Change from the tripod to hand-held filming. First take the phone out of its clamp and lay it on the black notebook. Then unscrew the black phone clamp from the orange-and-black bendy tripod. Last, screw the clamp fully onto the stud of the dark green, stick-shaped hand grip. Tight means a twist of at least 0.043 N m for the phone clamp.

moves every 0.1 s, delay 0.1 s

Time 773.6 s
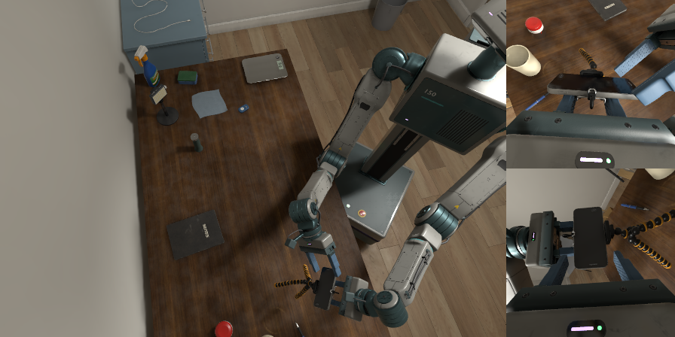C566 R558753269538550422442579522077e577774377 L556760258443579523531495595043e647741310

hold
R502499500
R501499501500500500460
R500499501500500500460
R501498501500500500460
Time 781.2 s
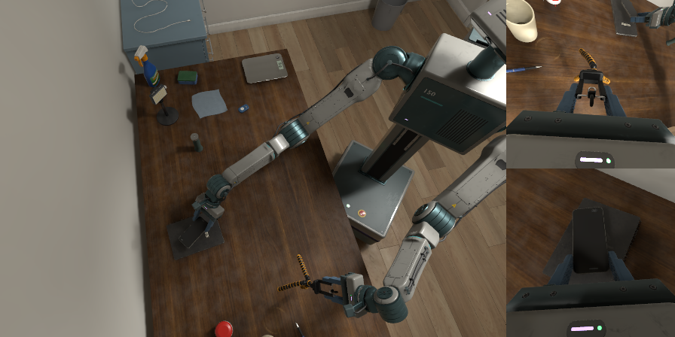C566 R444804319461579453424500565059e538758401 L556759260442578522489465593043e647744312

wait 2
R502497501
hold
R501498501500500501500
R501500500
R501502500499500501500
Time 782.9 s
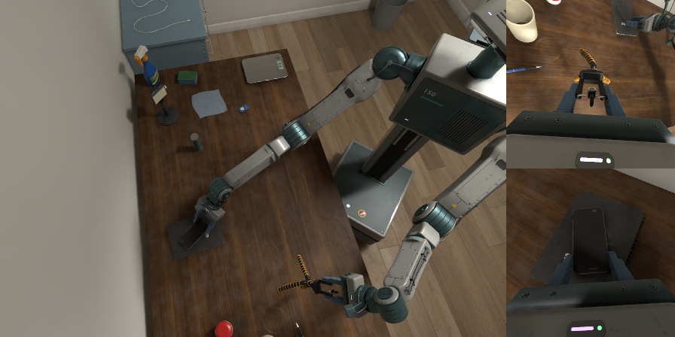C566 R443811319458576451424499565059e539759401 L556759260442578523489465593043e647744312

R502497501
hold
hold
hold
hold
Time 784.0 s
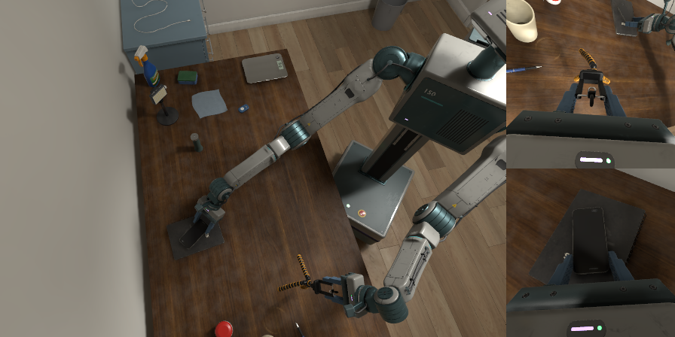C566 R443812319458576451424499565059e539759401 L556759260442578522489465593043e647744312

hold
hold
R502496501
R505483504
R510468506499500501497
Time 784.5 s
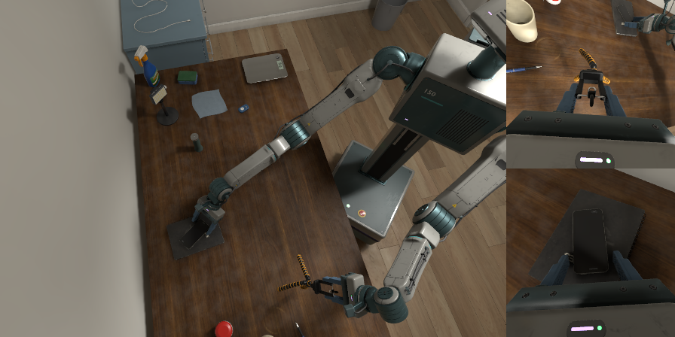C566 R443811319458576451424499565075e539759401 L556759260442578523489465593043e647744312

R519459504498497502500
R530459498497493504491
R541464488496488506500
R550469479495484509494
R557473474494482510500
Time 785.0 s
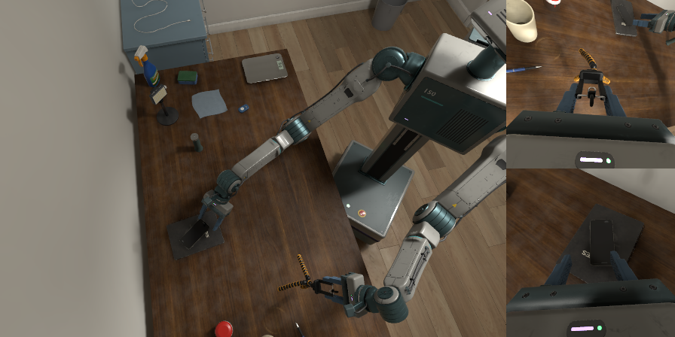C566 R454796318458572445418497558060e542766410 L556759260442578523489465593043e647744312

R560474472494480511494
R561473472494480511500
R561473471494480510494
R561473471493480510500
R562474471493480510500
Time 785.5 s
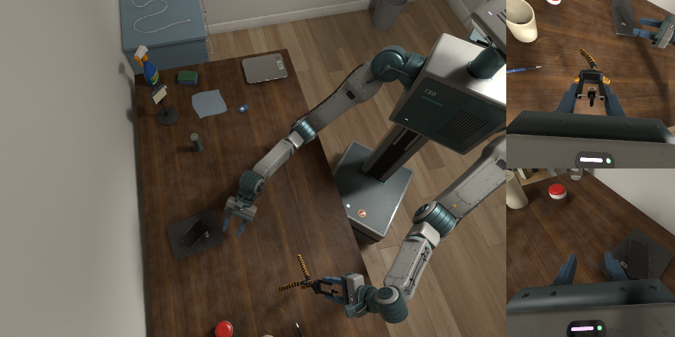C566 R479785306466561428407487533048e551776415 L556759260442578523489465593043e647744311

R562474472493480511500
R562473472494480511500
R562474473494480511500
R562474473494480511500
R562474473493480511500
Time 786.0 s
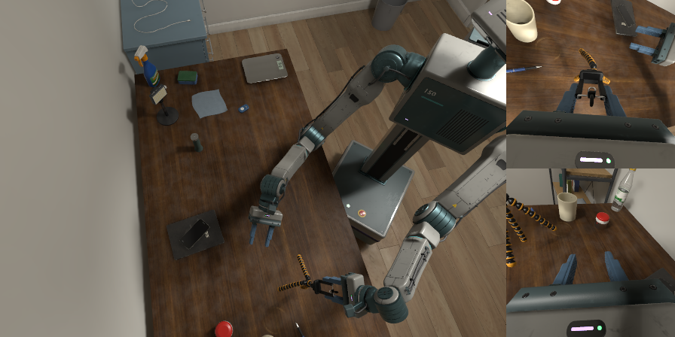C566 R506774294480549415404473507048e561782412 L556759260442578523489465593043e647744312

R562473474493480511500
R562474474493480510500
R562474474494480510500
R562474474494480510500
R560474476494481510500
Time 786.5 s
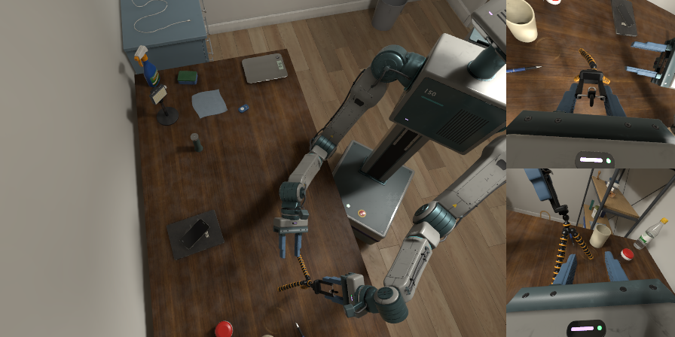C566 R535763281502538407413456480048e575786400 L556759260442578522489465593043e647744312

R544481483495486508500
R524490492
hold
hold
hold
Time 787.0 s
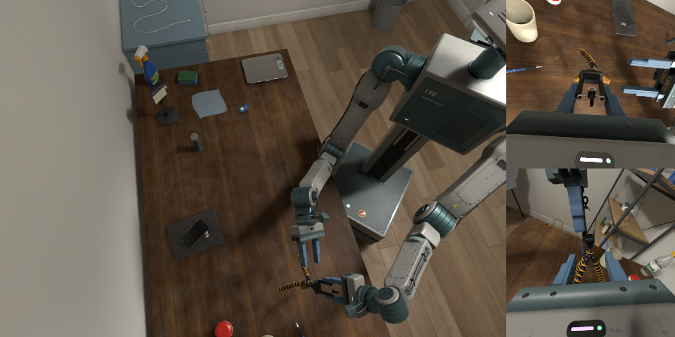C566 R546758277511534407419448472048e581786394 L557759260442578523489465593043e647744312

hold
R503503489501500500494
R504507477
R505509470
R504509471
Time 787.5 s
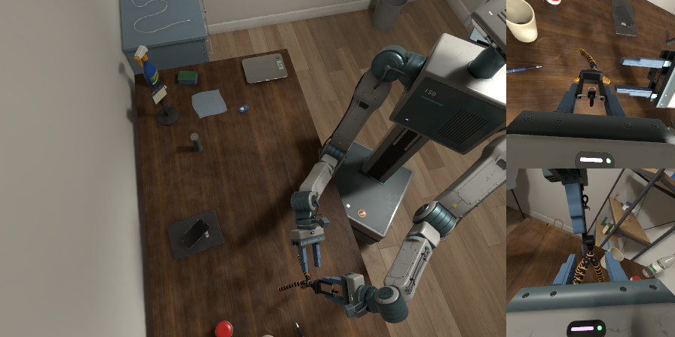C566 R546760272511535407419449471048e582785392 L557759260442578522489465593043e647744312

R504508475
R503506479
R504506481
R503505483
R503503488
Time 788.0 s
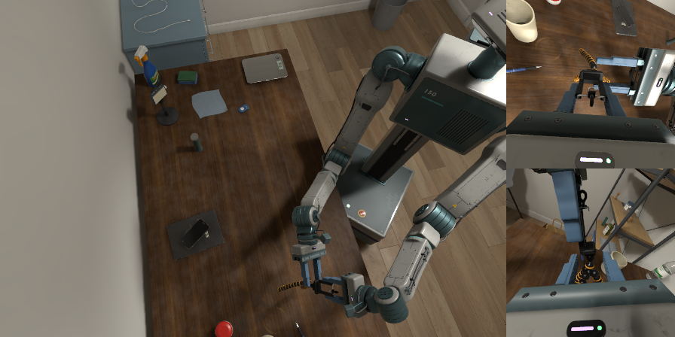C566 R547764261511535407419449471042e585781384 L557759260442578522489465593043e647744312

hold
hold
R501498501500500500460
R501498501500500500460
R501499501500500500460
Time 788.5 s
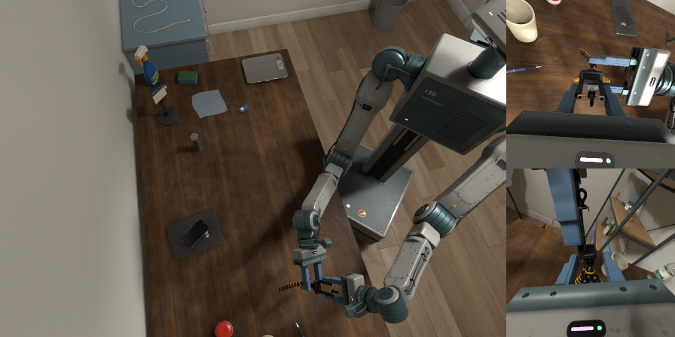C566 R548765259511535407419449471042e585780382 L557759260442578522489465593043e647744312

hold
hold
R501498501500500500477
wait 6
L501498501500500500520
hold
hold
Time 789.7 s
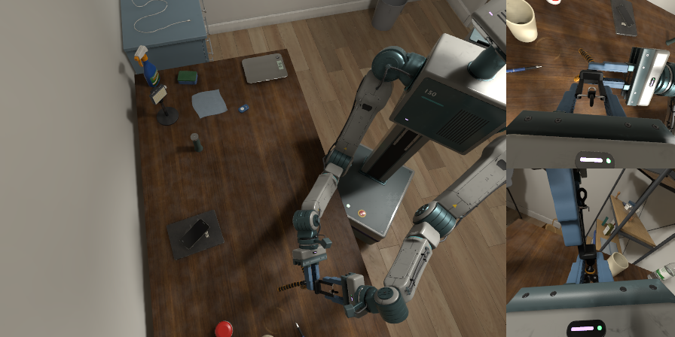C566 R548765259511535407419449471019e585780382 L557759260442578523489465593043e647744312

hold
hold
hold
L500499501
L496500501
L492501501
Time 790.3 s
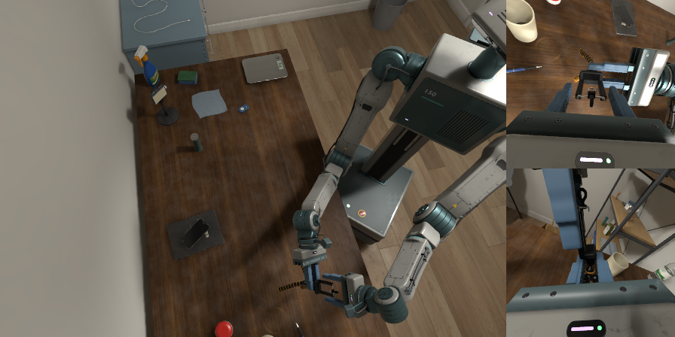C566 R548765259511535407419449471019e585780382 L556759260442578523489465593063e646743311

L490501500
L490501500
L490500500
L492499501500500500500
hold
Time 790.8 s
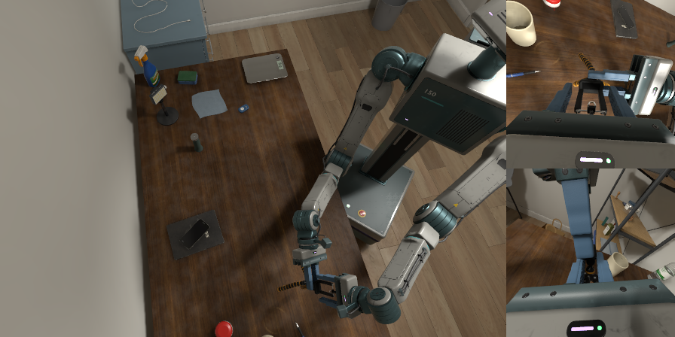C566 R548765259511535407419449471019e586780382 L551760259442578523489465593063e644739311

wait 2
L501498501500500500460
L501499501500500500460
L501499501500500500460
hold
L502498501
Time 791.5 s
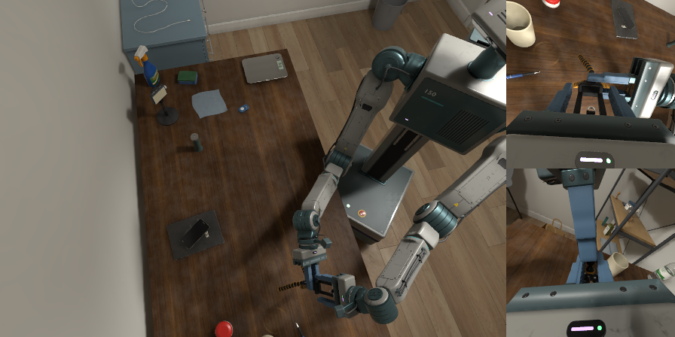C566 R548765259511535407419449471019e586780382 L551761260442578523489465593044e644738310

L502498501500500500460
L502498501500500500490
L502498501500500500490
L501498501500500500490
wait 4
L502498501512484495500
L502498501524467491500
L501498501533455487500
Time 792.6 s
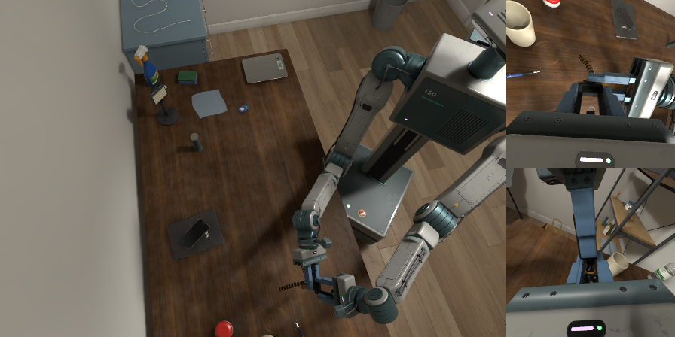C566 R548765259511535407419449471019e585780382 L551761260443579523479459589043e644738310

L501498501535452486500
L501498501536451486500
L502498501536451486500
L502498501536451486500
L502498501536451486500
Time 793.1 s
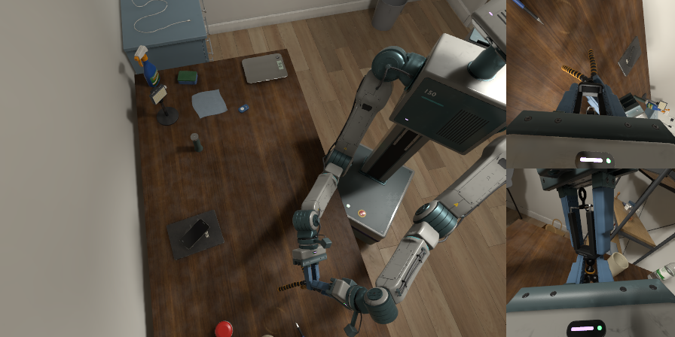C566 R548765259511535407419449471019e585780382 L551761260442578523428438530043e644738310

L501498501536451486500
L501498501536451486500
L501498501536451486500
L501498501536451486500
L502497501536451486500
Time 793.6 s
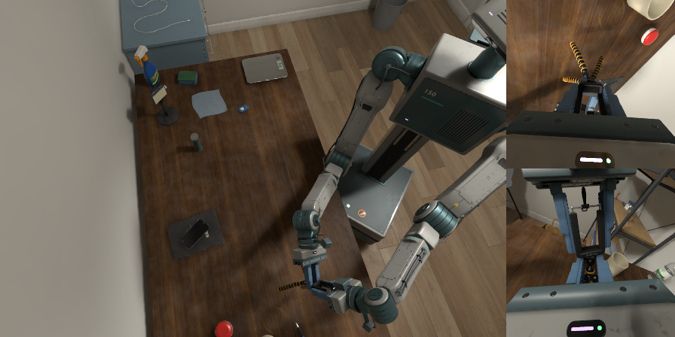C566 R548765259511535407419449471019e585780382 L551761260442578523431468436043e644738310

L502497501536451486500
L503496500536451486500
L503496500536451486500
L503495500536451486500
L503495500534454486500
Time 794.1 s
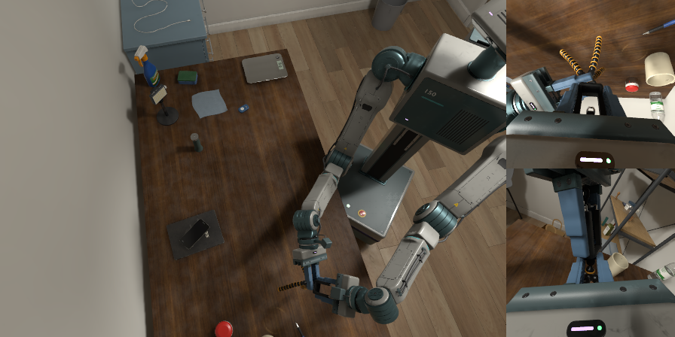C566 R548765259511535407419449471019e586780382 L551760259442578523494524403043e644738310

L503496500524468491500
L503496500513484495500
L503496500504495499500
hold
hold
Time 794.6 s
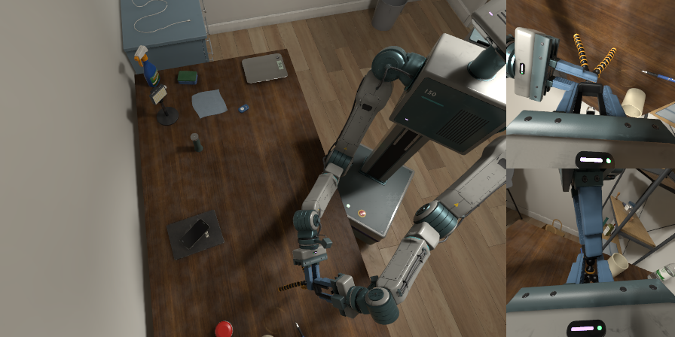C566 R548765259511535407419449471019e586780381 L551760259442578523531547418043e644738310

L501498501500500500500
hold
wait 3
L502498501
hold
hold
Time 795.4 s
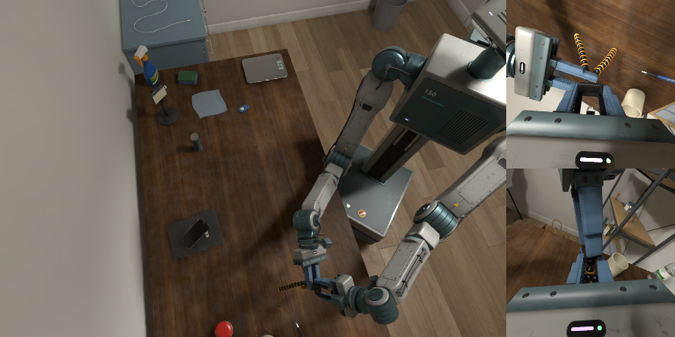C566 R548765259511535407419449471019e586780382 L551760260442578523532547418043e644738310

hold
L502498501500500500520
hold
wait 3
L501499501
L501499501498503501500
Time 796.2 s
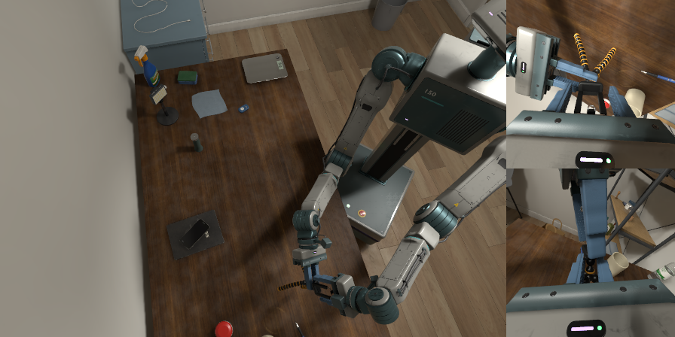C566 R548765259511535407419449471019e585780382 L551760259442578523532547418063e644738310

L502497501487518505500
L503496501475534510500
L502496500466546514500
L502498501463550515500
L501499501463551515500
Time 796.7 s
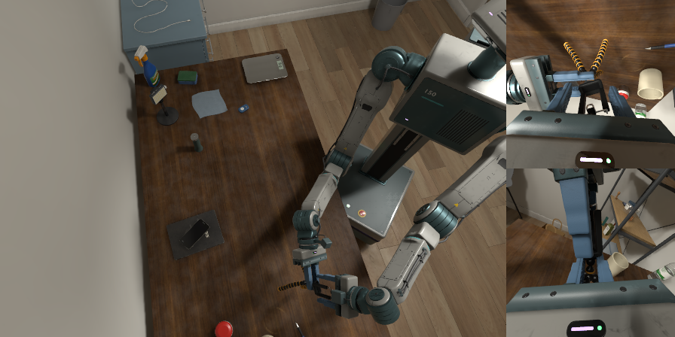C566 R548765259511535407419449471019e585780382 L551760259442578523491522403063e644738310

L501499501463551515500
L501499501463551515500
L501499501463551515500
L501499501462551515500
L501499501462551515500
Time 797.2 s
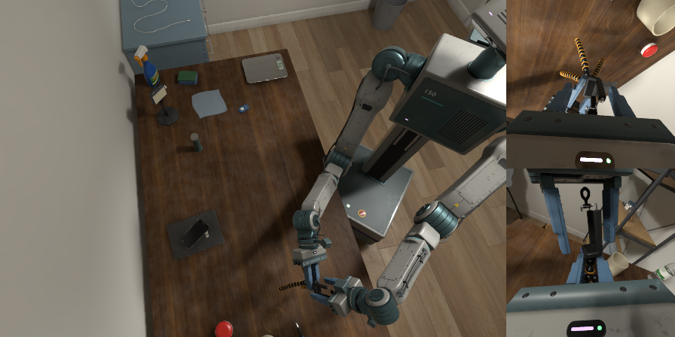C566 R548765259511535407419449471019e585780382 L551760259443578524427464441063e644738310

L501499502463551515500
L501499502463551515500
L501499501463551515500
L501499501463551515500
L501499501463551515500
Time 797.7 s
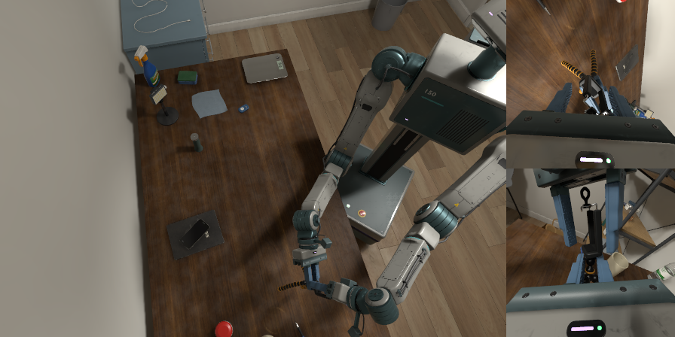C566 R548765259511535407419449471019e585780382 L551760259443578524428438532063e644738310

L501499501465548515500
L501499501475534510500
L501499501487517505500
hold
L501498501499501501460
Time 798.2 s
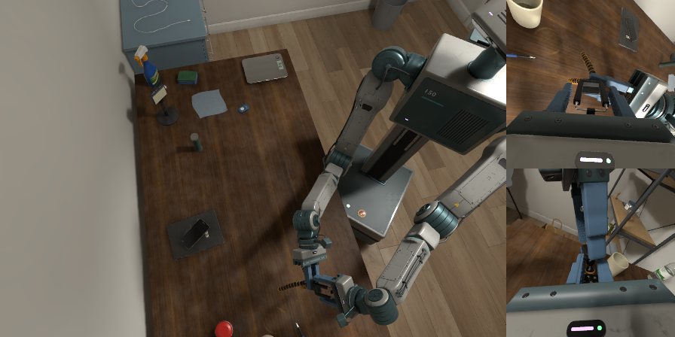C566 R548765259511535407419449471019e585780382 L551760259443578524469453582063e644737310

L502498501500500500460
L502498501500500500460
L502498501500500500460
L501498501500500500460
L501498501500500500490
L501498501502497499490
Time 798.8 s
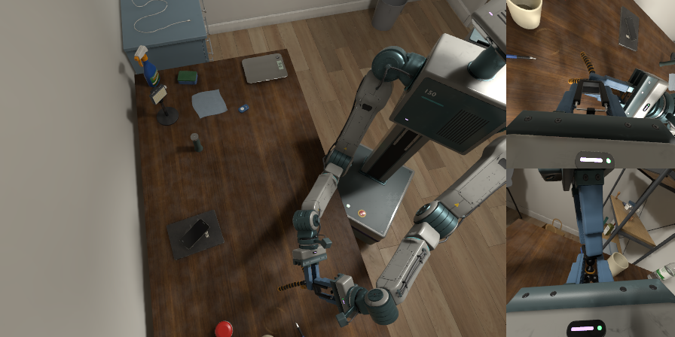C566 R548765259511535407419449471019e585780382 L551760259443578524469453583043e644737310

L501498501512483495490
L501498501524466491500
L501498501533454487500
L501499501537450486500
L501498501537449486500
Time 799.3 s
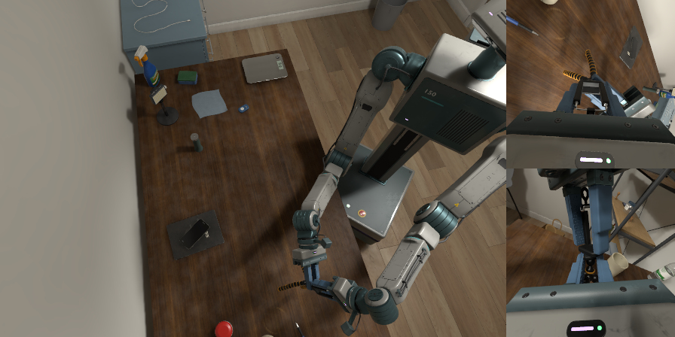C566 R548765259511535407419449471019e585780382 L551760259443579523436439548043e644738310

L501498501537449486500
L501498501537449485500
L501498501537449485500
L501498501537449485500
L501498501537449486500
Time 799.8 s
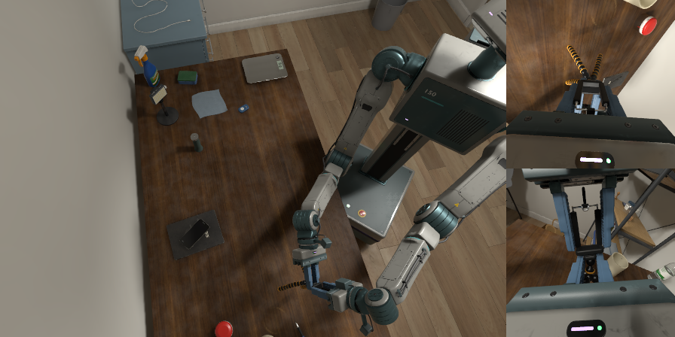C566 R548765259511535407419449471019e585780382 L551760259443579523422456456043e644737310

L501497501537449486500
L502497501537449486500
L502496501537449485500
L503496500537449485500
L503496500537449485500
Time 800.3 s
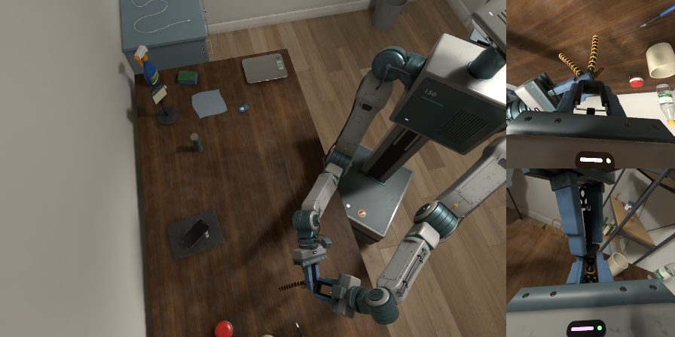C566 R548765259511535407419449471019e585780382 L551760259443579523484517403043e644738310

L503496500535452486500
L503496500525466491500
L502496500513482495500
hold
hold
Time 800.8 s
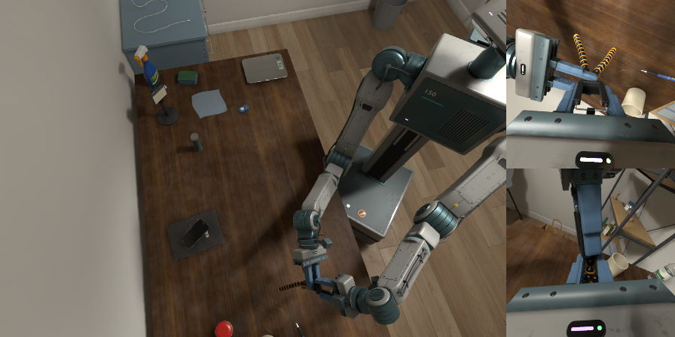C566 R548765259511535407419449471019e586780382 L551760259443579523531547417043e644738310

hold
L501498501500500500500
hold
hold
L502498501
L502498501500500500520
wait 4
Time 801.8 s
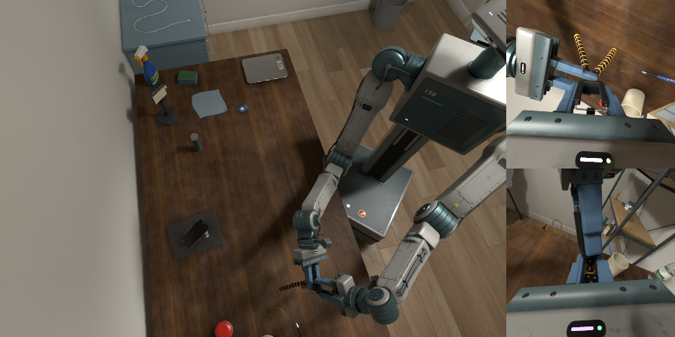C566 R548765259511535407419449471019e586780382 L551760259443579523532547418052e644738310

hold
L502499501499501501500
L502498501489514505500
L502497501477531510500
L501497501468545513500
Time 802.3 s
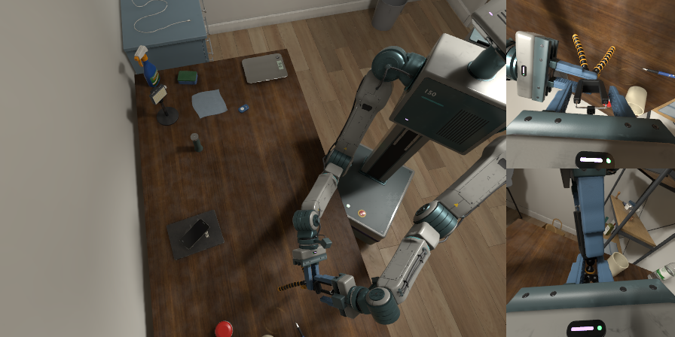C566 R548765259511535407419449471019e586780382 L551760259442578523523542412063e644738310

L501498501464550514500
L501499501463551515500
L501500501463551515500
L501499501463551515500
L501499501463551515500
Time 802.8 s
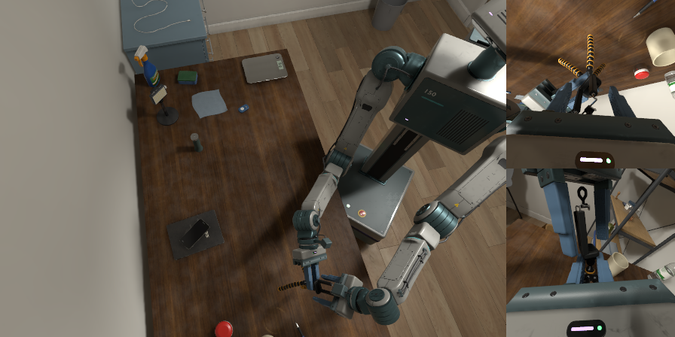C566 R548765259511535407419449471019e585780382 L551760259443578524449489414063e644738310

L501499501462551515500
L501499501462551515500
L501499501462551515500
L501499501463551515500
L501499501463551515500
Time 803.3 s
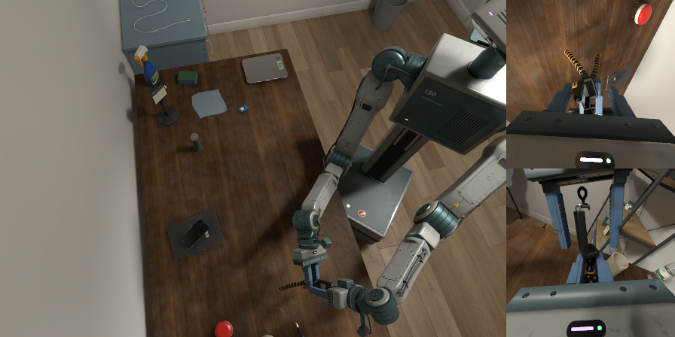C566 R548765259511535407419449471019e585780382 L551760259443579523418443491063e644738310

L501499501463551515500
L501499501463551515500
L501499501463550514500
L501498501472537510500
L501498501485521506500
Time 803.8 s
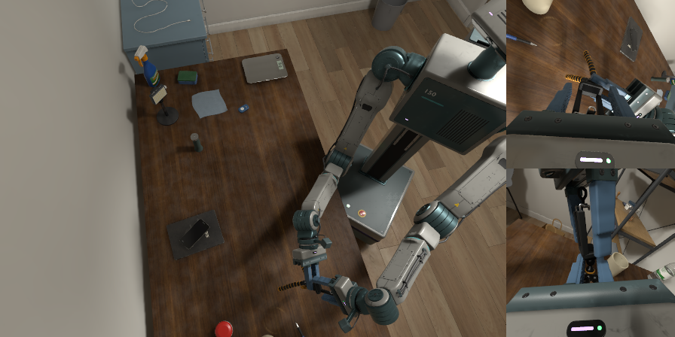C566 R548765259511535407419449471019e585780382 L551760259443579523459448575063e644737310

L501498501495507502500
L502499501499501501460
L502499501500500500460
L501499502500500500460
L501498501
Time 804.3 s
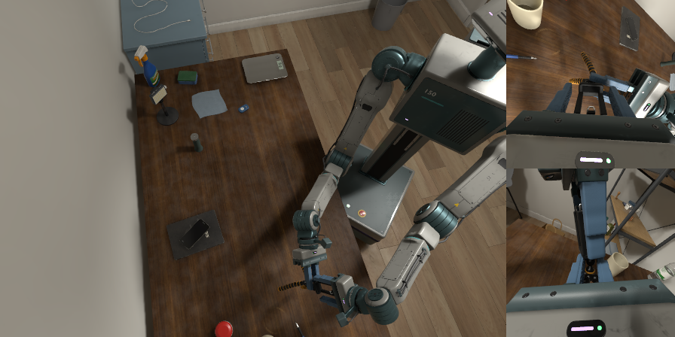C566 R548765259511535407419449471019e585780382 L551760259443579523469453583063e644737310

hold
L502498501500500500460
L502498501500500500490
L502498501500500500490
L501498501501499500490
L501498501510486496500
L501498501522469491500
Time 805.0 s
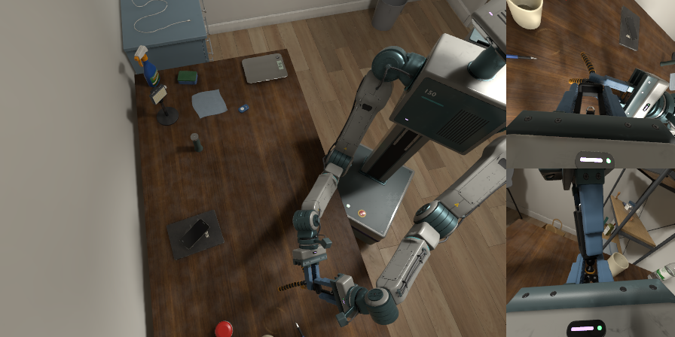C566 R548765259511535407419449471019e585780382 L551760259443579523468453582043e644737310

L502498501532456487500
L502498501536451486500
L501498501537449486500
L501498501537449485500
L501498501537449485500
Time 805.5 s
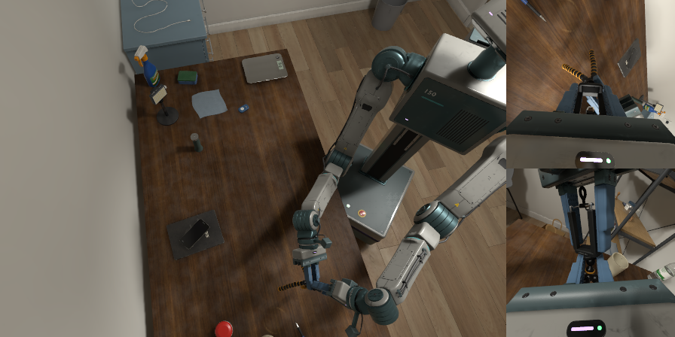C566 R548765259511535407419449471019e585780382 L551760259443579524425438525043e644737310

L501498501537449485500
L501498501537449485500
L501498501537449486500
L502497501537449486500
L502497501537448485500
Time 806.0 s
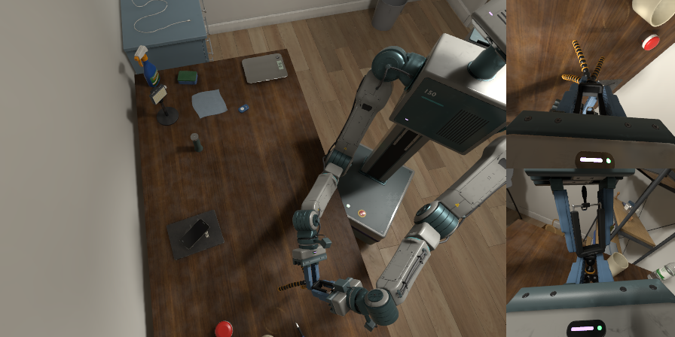C566 R548765259511535407419449471019e585780382 L551760259443579524434474429043e644737310

L502496501537449485500
L502496500537449485500
L502495500536449485500
L503495500536450486500
L503496500527462490500
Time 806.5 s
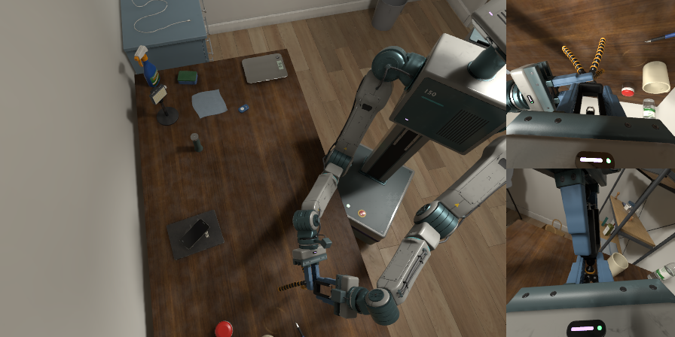C566 R548765259511535407419449471019e586780382 L551760259443579524505532405043e644738310

hold
L502496500505493498500
hold
hold
L501498501500500500500
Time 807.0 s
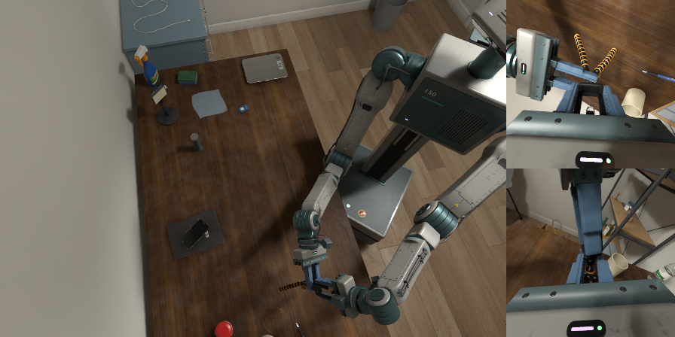C566 R548765259511535407419449471019e586780382 L551760259443578523531547417043e644738310

hold
hold
L502498501
hold
hold
L501498501
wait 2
L502498501500500500520
hold
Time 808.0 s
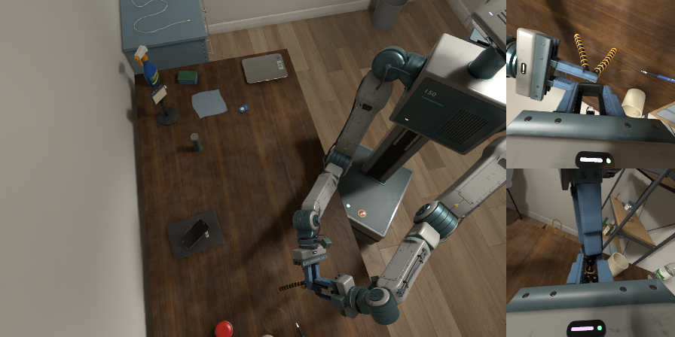C566 R548765259511535407419449471019e585780382 L551760259443579523531547417043e644738310

hold
hold
hold
L501499501
L501498501494508503500
L501497500482524508500
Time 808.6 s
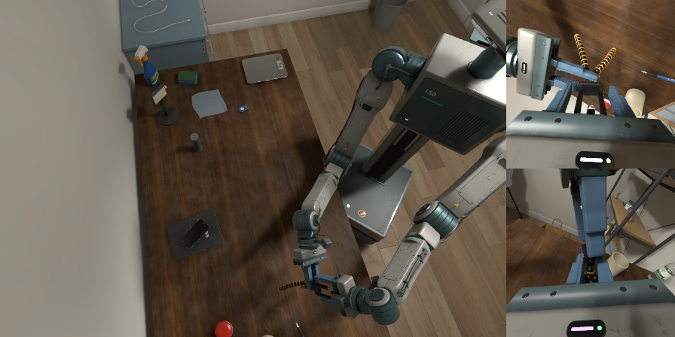C566 R548765259511535407419449471019e586780382 L551760259443578523529546416063e644738310

L502496500471539512500
L502497500465548514500
L502498501463550515500
L501499501462551515500
L501499501462551515500
